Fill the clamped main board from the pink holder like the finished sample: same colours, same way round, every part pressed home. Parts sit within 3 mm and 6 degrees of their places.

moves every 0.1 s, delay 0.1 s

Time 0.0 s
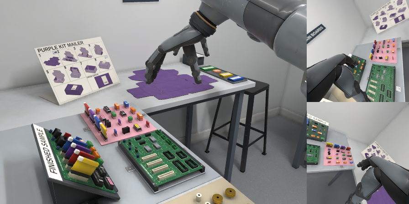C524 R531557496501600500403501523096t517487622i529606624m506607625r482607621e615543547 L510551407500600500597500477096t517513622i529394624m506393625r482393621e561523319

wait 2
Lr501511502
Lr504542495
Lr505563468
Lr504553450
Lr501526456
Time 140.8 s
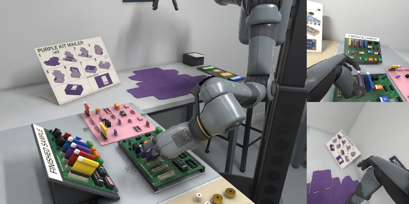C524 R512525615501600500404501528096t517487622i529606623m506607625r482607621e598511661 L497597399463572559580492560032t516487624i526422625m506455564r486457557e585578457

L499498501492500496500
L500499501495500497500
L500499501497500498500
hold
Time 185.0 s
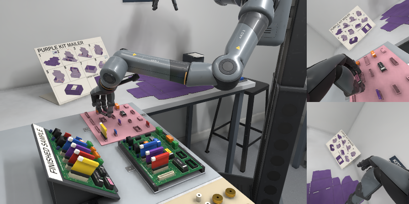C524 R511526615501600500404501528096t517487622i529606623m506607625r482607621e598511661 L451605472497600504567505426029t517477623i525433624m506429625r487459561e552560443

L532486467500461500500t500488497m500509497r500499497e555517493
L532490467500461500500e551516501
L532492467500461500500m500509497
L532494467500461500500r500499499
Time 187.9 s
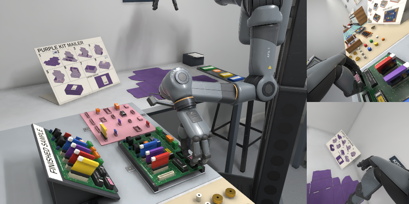C524 R512525615501600500404501528096t517487622i529606623m506607625r482607621e598511661 L521608400499600494451505587027t517476623i525435624m506429625r486458557e589580465

hold
L499501502498506501500
L499502503496511501500
L500502502497508501500
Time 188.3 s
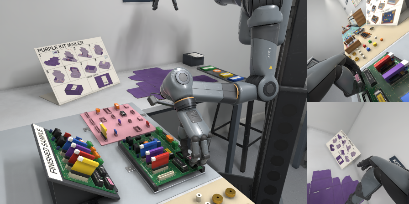C524 R512525615501600500404501528096t517487622i529606623m506607625r482607621e598511661 L521608401498600493453505588027t517476623i525435624m506429625r486458557e590580465

L500502500
L499503500
L499503500
L500503500
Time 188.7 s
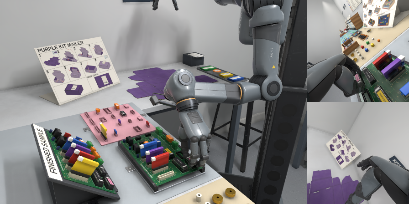C524 R512525615501600500404501528096t517487622i529606623m506607625r482607621e598511661 L521609401497599490460508591027t517476623i525435624m506429625r486458557e594580466

hold
L501502501
hold
L500502500500500499500t499489498i500501500
hold
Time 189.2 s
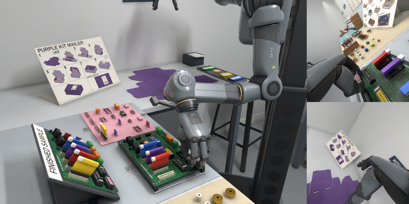C524 R512525615501600500404501528096t517487622i529606623m506607625r482607621e598511661 L521610401497599490460508591027t517476623i525435624m506429625r486458557e594580466

hold
Lt500494499m500506499
Lt501500500i500501500m500501500
Lt500501500i500499500m500499500
Lt500501500i500498500m500498500
Lt500502500i500497500m500498500
Lt500503500i500497500m500497500
Lt500504500i500496500m500497500
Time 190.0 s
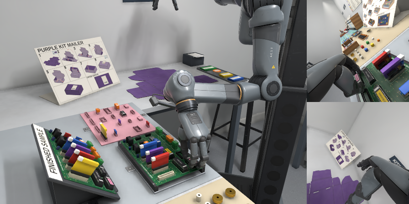C524 R512525615501600500404501528096t517487622i529606623m506607625r482607621e598511661 L521610401497599490460508591031t517477623i525434624m506426625r486458557e594580466

Lt500505500i500496500m500498500
Lt499505500m500500499
Lt499506500i500499500m500501500
L500496501i500501500m500501500
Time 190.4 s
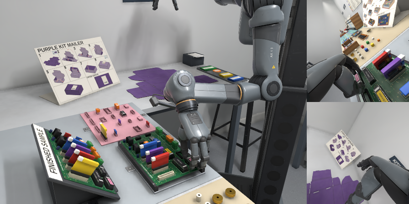C524 R512525615501600500404501528096t517487622i529606623m506607625r482607621e598511661 L521610401497599490460508591035t517479623i526429624m506424625r486458557e594580466

L500487501t499506500
L493479507500504500500t499505501
L481477520499510500500t500500501i500497500r500501503e495499496
L469481533499515500500t500497501i500496501r500501505e492500498
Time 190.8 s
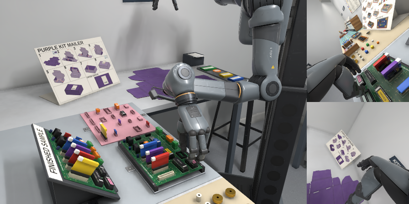C524 R512525615501600500404501528096t517487622i529606623m506607625r482607621e598511661 L519604403497599490463508593040t516484623i526430624m506425625r486458557e593580465

L461487542500519499500i500496500r500501505e488500501
L457493546500521499500r500501506e486501503
L456495548500522500500i500499500r500501505e484501503
L456497548500523499500r500501504e482501503
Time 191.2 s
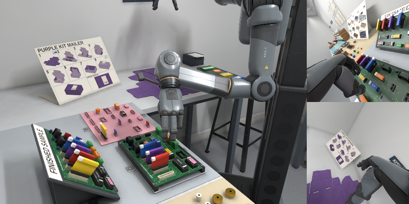C524 R512525615501600500404501528096t517487622i529606623m506607625r482607621e598511661 L502599421496599490491510599039t516481624i526426624m506425625r487459563e588580465

L456497548501523499500e480499503
L457498548501522500500r500500501e479499503
L457499548501522500500
L457500547500522500500
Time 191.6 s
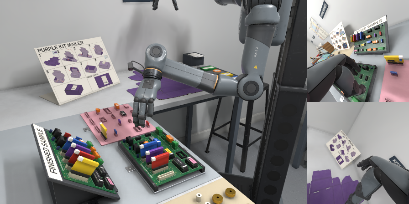C524 R512525615501600500404501528096t517487622i529606623m506607625r482607621e598511661 L483598442494599492524509597039t516481624i526426625m506425625r487460566e579580466

L456500548500523500500
L457501548500523500500
L457502548501523500500e472493505
L457503548501522500500e471492505
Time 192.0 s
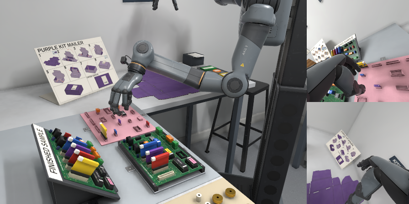C524 R512525615501600500404501528096t517487622i529606623m506607625r482607621e598511661 L464598462493600493555510583039t516481624i526426625m506425625r487460566e568579469

L456503548500522501500
L458505546500522501500
L460507544501521501500
L469508535501516500500
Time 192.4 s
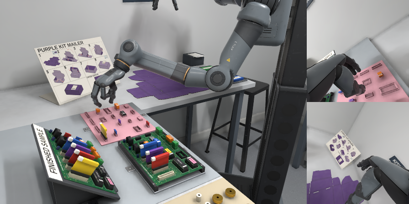C524 R512525615501600500404501528096t517487622i529606623m506607625r482607621e598511661 L446600482492600495578510561039t516481624i526426625m506425625r487460566e555575473

L480508524501511500500
L489508513501506501500
L496507505
L499504500
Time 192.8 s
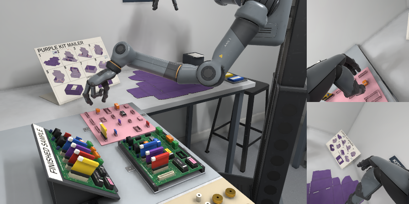C524 R512525615501600500404501528096t517487622i529606623m506607625r482607621e598511661 L437603492491600497586509550039t516481624i526426625m506425625r487460566e548572476

L500503499501500500500
hold
hold
hold
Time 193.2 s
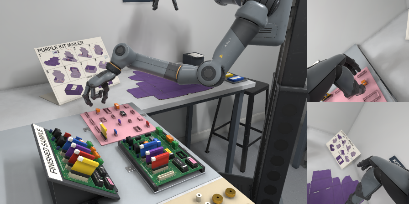C524 R512525615501600500404501528096t517487622i529606623m506607625r482607621e598511661 L437604491491600498586509550039t516481624i526426625m506425625r487460566e548572476

hold
L501508500t500494500i499506500m500506500
L501515500t500492500i499508500m500508500
L501517500t501495499i500502499m500503499
L500514501t500499500i500502500m500502500
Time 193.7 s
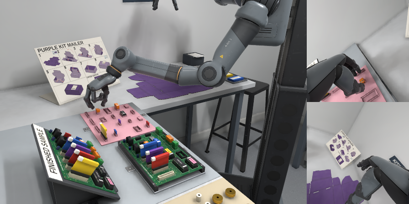C524 R512525615501600500404501528096t517487622i529606623m506607625r482607621e598511661 L437608491491600498586509550028t516475624i525432625m506431625r487460566e549572476

L500510501t500496500i500504500m500505500
L500506500t500497500i500503500m500505500
L500503500t500496500i500504500
L500502500t501496499m500502499
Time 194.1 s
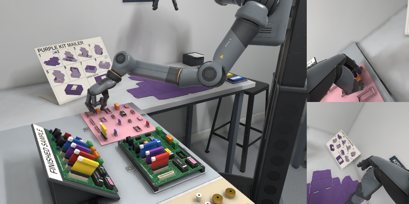C524 R512525615501600500404501528096t517487622i529606623m506607625r482607621e598511661 L437612491491600498586509550021t517472623i525434624m506435625r487460566e549572477

Lt500499500m500501500
Lt500498500m500502500
Lt500493499i500503499m500504499r500500498
Lt500500501i500501500m500499500r500500501
Lt500502500i500499500m500498500r500500501
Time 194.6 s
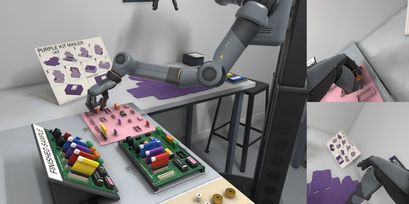C524 R512525615501600500404501528096t517487622i529606623m506607625r482607621e598511661 L437613492491600498586509550017t517470623i525436625m506437624r487460566e549572477

Lt500504501r500500501
Lt500498500i500502500m500502500
Lt500495500i500504500m500504500
Lt500494500i500504500m500504500
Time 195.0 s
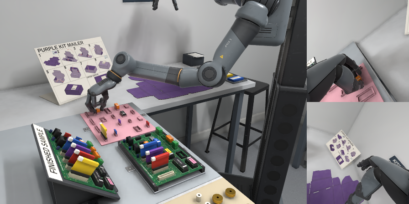C524 R512525615501600500404501528096t517487622i529606623m506607625r482607621e598511661 L437613492491600498586509550018t517470624i525436624m506436624r487460567e549572477

Lt500495500i500505500m500504500
Lt500501500i500505500m500499500
Lt500496498i500501499m500501499
Lt501490496i500503498m500503498r500500498
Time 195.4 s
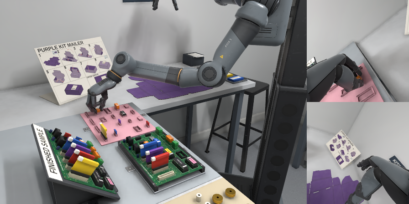C524 R512525615501600500404501528096t517487622i529606623m506607625r482607621e598511661 L437613492491600498586509550011t517467624i525440625m506439625r487460567e549572477

Lt502486496i500503498m500505498r500500497
L500499500t501491498m500504499
L500491500r500500497
L502483498r500500497
